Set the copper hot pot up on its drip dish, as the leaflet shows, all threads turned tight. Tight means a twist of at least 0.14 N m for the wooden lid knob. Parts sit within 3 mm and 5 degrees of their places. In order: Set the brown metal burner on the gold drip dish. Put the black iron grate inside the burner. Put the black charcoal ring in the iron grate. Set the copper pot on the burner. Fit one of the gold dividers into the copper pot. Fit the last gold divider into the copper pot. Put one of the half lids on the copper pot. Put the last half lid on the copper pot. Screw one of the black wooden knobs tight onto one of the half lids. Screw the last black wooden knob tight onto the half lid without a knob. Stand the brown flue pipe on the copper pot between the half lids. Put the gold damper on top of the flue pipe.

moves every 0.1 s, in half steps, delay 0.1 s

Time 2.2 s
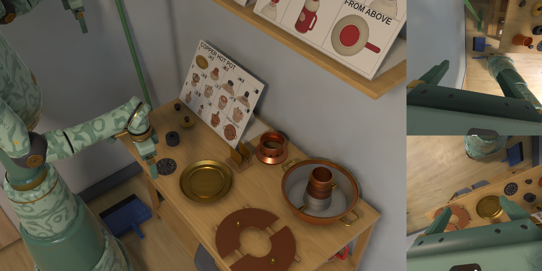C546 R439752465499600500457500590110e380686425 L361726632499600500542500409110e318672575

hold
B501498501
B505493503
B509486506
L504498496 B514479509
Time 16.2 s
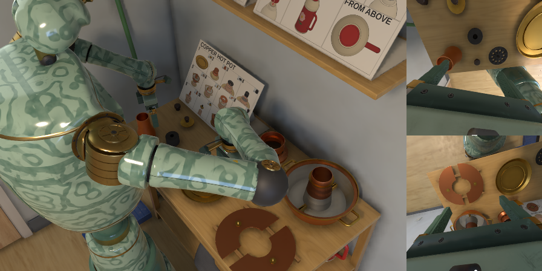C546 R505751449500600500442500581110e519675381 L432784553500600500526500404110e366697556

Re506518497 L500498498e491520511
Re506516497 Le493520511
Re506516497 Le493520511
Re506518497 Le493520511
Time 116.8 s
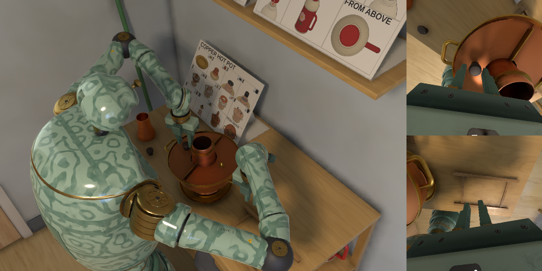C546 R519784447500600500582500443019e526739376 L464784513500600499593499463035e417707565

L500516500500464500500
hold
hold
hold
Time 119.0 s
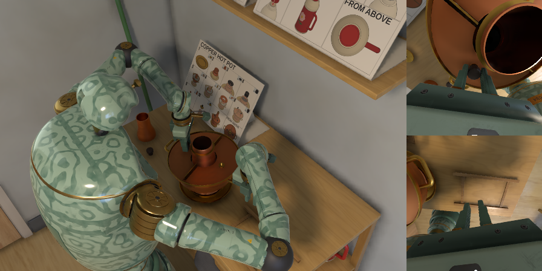C546 R519784447500600500582500443019e526739376 L465787513501600499469499405028e417718567

L498500498502612498500
L498500500502612498500
L498500500502612498500
L496500500502612496500
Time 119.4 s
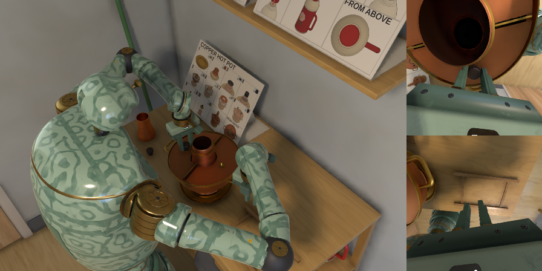C546 R519784447500600500582500443019e526739376 L465787512500600498408499461028e416725567

L498500500502612496500
L498500500502612498500e494534499
L498500500502610498500
L496500500500612498500
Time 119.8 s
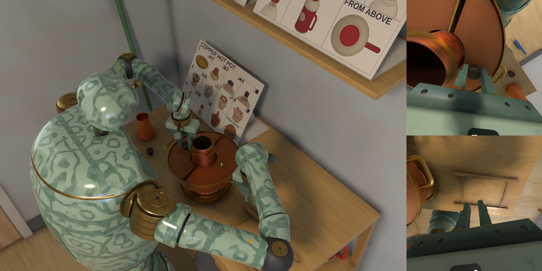C546 R519784447500600500582500443019e526739376 L465787512500600499410500544028e416731567

L496500500500612498500
L496500500500612498500
L498500500500612498500
L498500500500612498500e495536493
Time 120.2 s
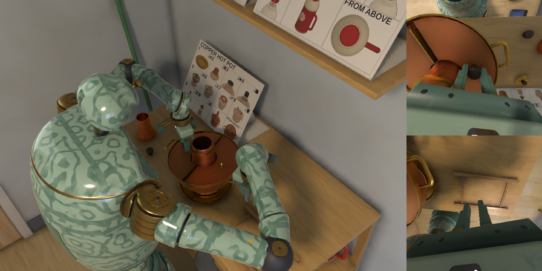C546 R519784447500600500582500443019e526739376 L464787513501600499474501597028e415737566

L498500500500612500500
L498500500502612500500
L500500500502612498500
L500500500500610500500e495536487
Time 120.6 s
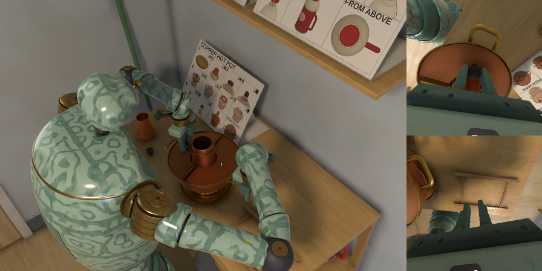C546 R519784447500600500582500443019e526739376 L464787513501600500556500583028e414743565

L498500500500592500500
L498500498500570498500
L498500498502548500500
L498500498500530500500
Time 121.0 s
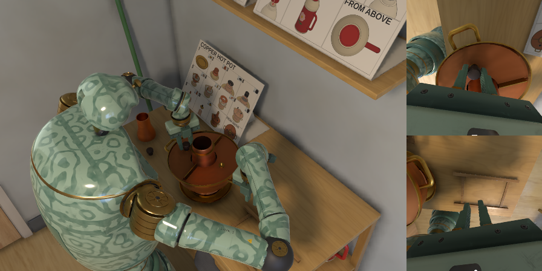C546 R519784447500600500582500443019e526739376 L465787513501600499594499535028e413750562

L496500498500520500500
L496500498500514500500
L496500498500508502500
L496500496500504502500
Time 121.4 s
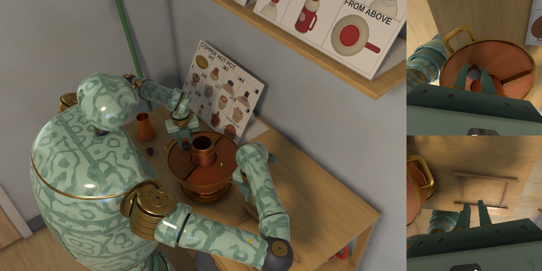C546 R519784447500600500582500443019e526739376 L465787513501600499598499522028e413751562

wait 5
L498498496500500500500
L498496496500498500500
hold
L498498498498498500500
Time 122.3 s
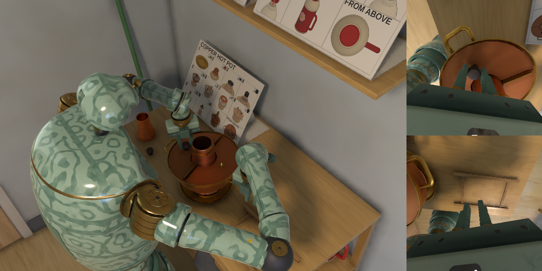C546 R519784447500600500582500443019e526739376 L465787513501600500598499522028e414750562

L500500498
hold
L500500500
hold
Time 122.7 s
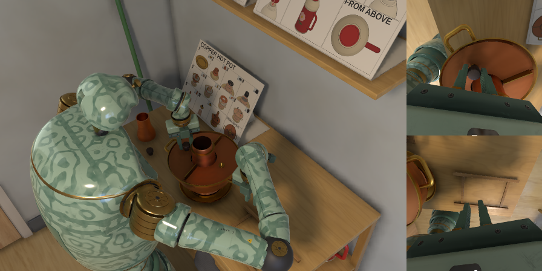C546 R519784447500600500582500443019e526739376 L465787513501600499597499523028e414751562

L498500500
hold
hold
L498500500500500500510
L498500500500500500508
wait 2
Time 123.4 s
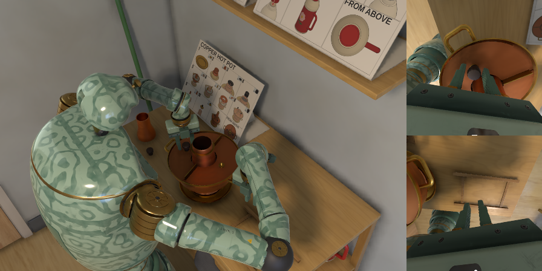C546 R519784447500600500582500443019e526739376 L465787513501600499597499523036e413751562

L500488498
L500470498
L500452500
L500436500
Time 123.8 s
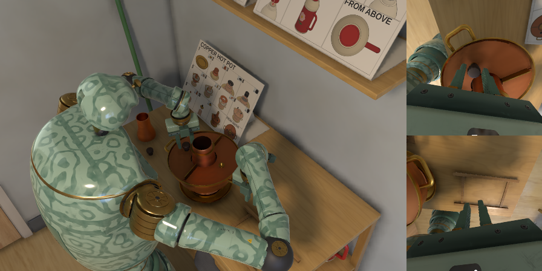C546 R519784447500600500582500443019e526739376 L465784513501600499597499523036e414748562

L498430498
L498436498
L500450500
L500464500
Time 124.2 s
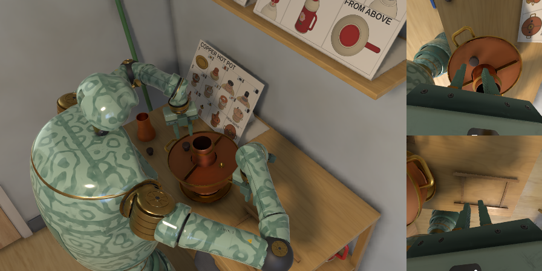C546 R519784447500600500582500443019e526739376 L465770513501600499597499523036e417735565

L498480500
L498492500
hold
hold
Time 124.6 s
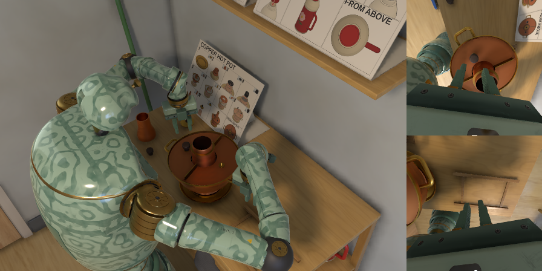C546 R519784447500600500582500443019e526739376 L465765513501600499597499523036e418730565

L500498500
R498488500e500484500 L500488500e498480500
R498470500e498458498 L498470498e492450499
R498454498e496442498 L496456498e488432497
R498448498e494440497 L498448500e488428497
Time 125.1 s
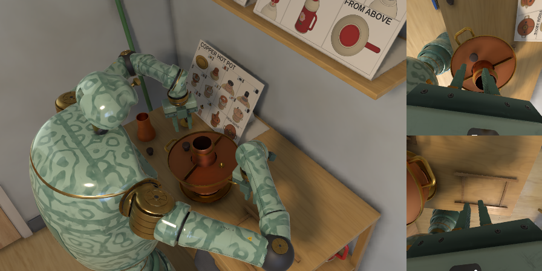C546 R519781447500600500582500443019e526735376 L465762513501600499597499523036e417725565

R500454500e494446497 L500452500e489436495
R500462500e494450499 L500460500e489444495
R500472500e492458499 L500472500e491458495
Re496476500 L500488500e492476497
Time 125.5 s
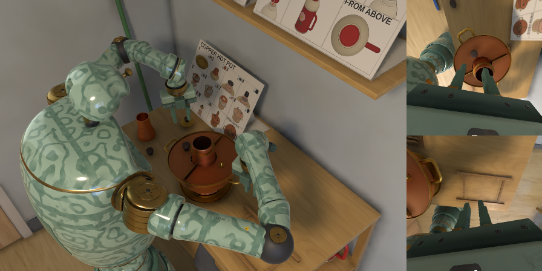C546 R519771447500600500582500443019e525722375 L465751513501600499597499523036e415710564

hold
hold
L500498500
hold
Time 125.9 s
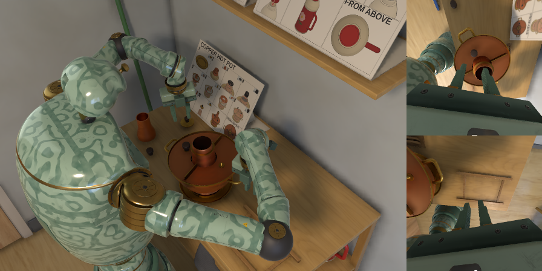C546 R519770447500600500582500443019e524719375 L465750513501600499597499523036e414707564

L496500500500498500514
L487514509500482500500
L473532521500462500500
L458548531500442500500
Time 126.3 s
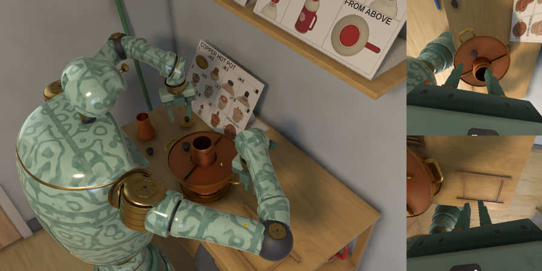C546 R519770447500600500582500443019e524719375 L464752513501600499596499528050e412708565

L445560538500428500500
L441568541500420500500
L441568541500418502500
L441568541500418502500
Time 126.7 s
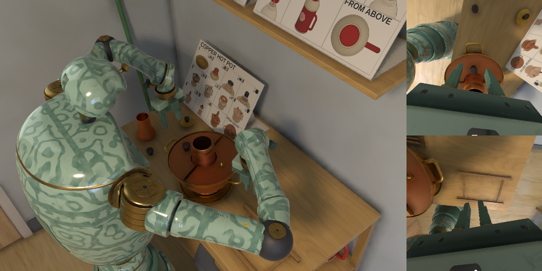C546 R519770447500600500582500443019e524719375 L453765521501600500569499572050e398713569

L441570543500418500500
L443570542500418500500
L443572540500420500500
L447576538500428500500
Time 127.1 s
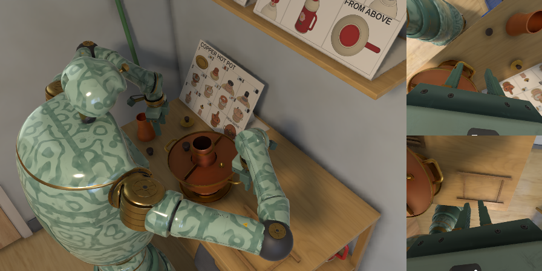C546 R519770447500600500582500443019e524719375 L440780531500600500512500599050e379719571

L452580535502436500500
L456582531502442500500
L460584530500446500500
L465578528500450500500
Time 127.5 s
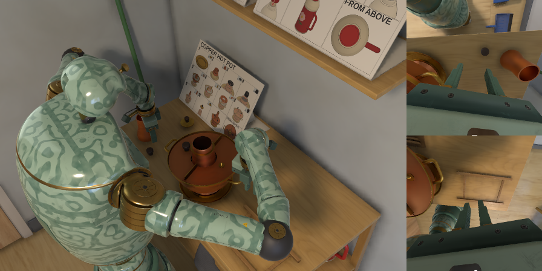C546 R519770447500600500582500443019e524719375 L429798538500600500462500593050e366723569

L467568524500456498500
L476548515500468498500
L485528508500482500500
L493512505500492500500
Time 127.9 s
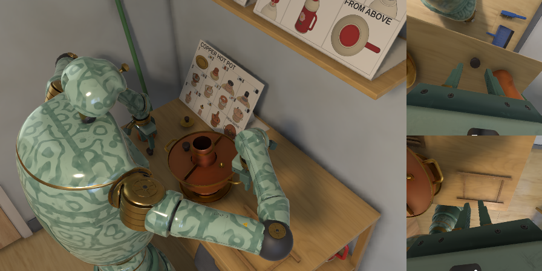C546 R519770447500600500582500443019e524719375 L422813543500600500434500575050e361726567

hold
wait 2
L500500498
hold
hold
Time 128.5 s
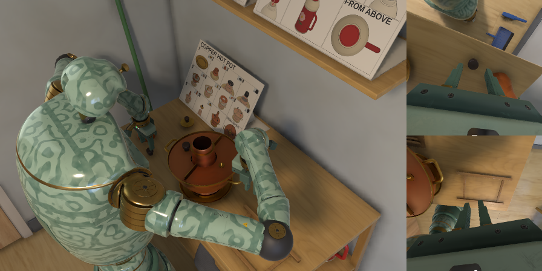C546 R519770447500600500582500443019e524719375 L421815544500600500432500573050e361727566

hold
L502516500
L506532501502500500500
L504538500
L502532498
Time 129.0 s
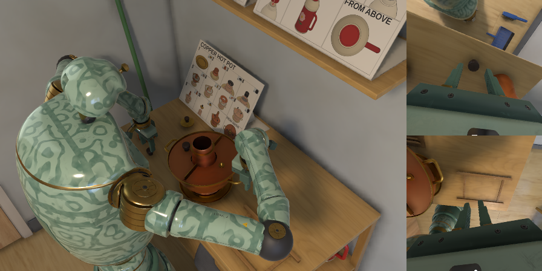C546 R519770447500600500582500443019e524719375 L422819544500600500432500573050e362729566

L500526500
L500520500
L500510500
hold
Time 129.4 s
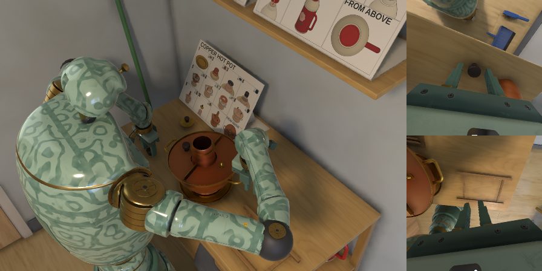C546 R519770447500600500582500443019e524719375 L422825544500600501432499573050e364732565

hold
L500500500500500500460
L500500500500500500460
L500498498500500500465
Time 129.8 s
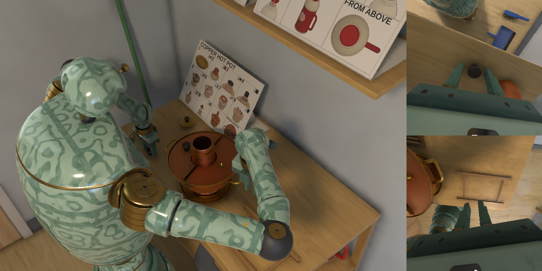C546 R519770447500600500582500443019e524719375 L422825544500600501432499573035e364732565

hold
hold
L498500500
hold
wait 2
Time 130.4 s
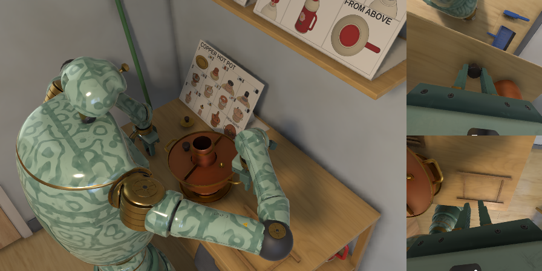C546 R519770447500600500582500443019e524719375 L422825544500600501432499573028e364732565

L502472498500498500500
L507444495500494500500
L518424488500476500500
L529414479498456500500
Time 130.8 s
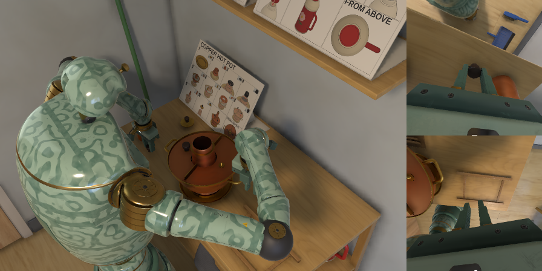C546 R519770447500600500582500443019e524719375 L423817543500600501428500570028e363730566

L535406476498446502500
L535406474500444502500
L537406472500442502500
L540410470498440500500e549470512
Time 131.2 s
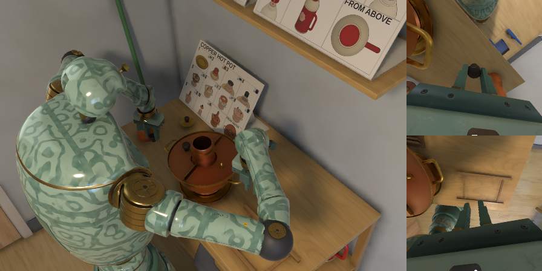C546 R519770447500600500582500443019e524719375 L431797538500600500407500536028e367725568

L548420467498434500500
L555432462500430502500
L559442459500418502500
L563446457498408500500
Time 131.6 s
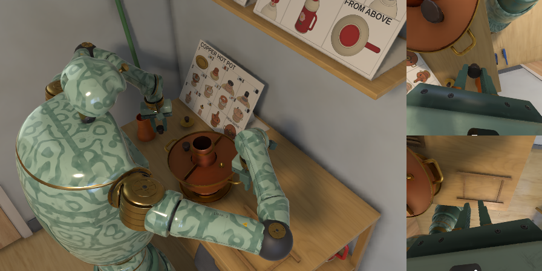C546 R519770447500600500582500443019e524719375 L442781531499600500401499485028e380719571

L566448453498402500500
L566448451498402500500
L568446452500400500500
L568450452498400500500
